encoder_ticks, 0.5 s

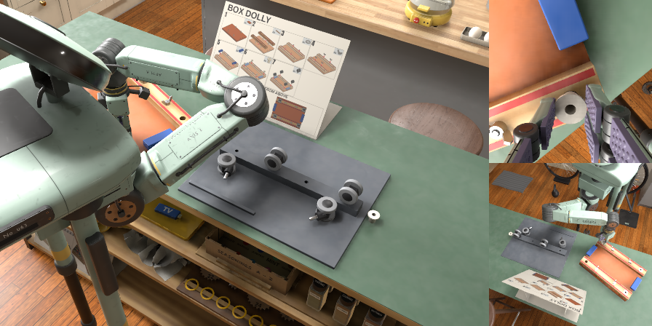R joints 19 112 -65 135 -57 91 148, 387 245 964, 0 0 -100, -45 -89 0, 27. Torso joints 617. Base. Camera -90 -764 1894, 49 53 -69, 75 -66 2
2270,3323,1311,3582,1402,3082,3727,27,617,0,0,2048

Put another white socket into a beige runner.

2269,3308,1285,3603,1371,3062,3730,42,618,0,0,2048
